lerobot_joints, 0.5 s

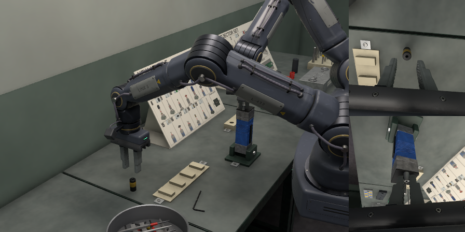R joints -15 39 31 113 -57 83 -24, 364 -100 206, 11 -50 -86, 97 23 -1, 9. L joints 4 62 9 62 -33 62 -83, 620 193 84, 0 0 -100, 98 -19 0, 34. Torso joints 541. Base. Camera 78 1126 721, 36 -84 -41, -92 -39 -2
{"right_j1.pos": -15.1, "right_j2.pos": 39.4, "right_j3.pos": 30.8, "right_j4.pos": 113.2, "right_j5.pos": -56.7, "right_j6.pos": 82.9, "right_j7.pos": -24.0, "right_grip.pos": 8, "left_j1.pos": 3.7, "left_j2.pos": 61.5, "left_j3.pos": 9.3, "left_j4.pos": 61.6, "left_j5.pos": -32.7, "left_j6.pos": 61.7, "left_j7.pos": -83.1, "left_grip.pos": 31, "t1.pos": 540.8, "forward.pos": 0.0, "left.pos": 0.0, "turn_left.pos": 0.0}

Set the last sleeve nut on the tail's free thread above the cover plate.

{"right_j1.pos": -15.2, "right_j2.pos": 42.4, "right_j3.pos": 26.0, "right_j4.pos": 105.8, "right_j5.pos": -48.7, "right_j6.pos": 87.1, "right_j7.pos": -11.8, "right_grip.pos": 0, "left_j1.pos": 3.7, "left_j2.pos": 61.5, "left_j3.pos": 9.3, "left_j4.pos": 61.8, "left_j5.pos": -32.7, "left_j6.pos": 61.6, "left_j7.pos": -83.0, "left_grip.pos": 32, "t1.pos": 541.0, "forward.pos": 0.1, "left.pos": -0.1, "turn_left.pos": 0.0}
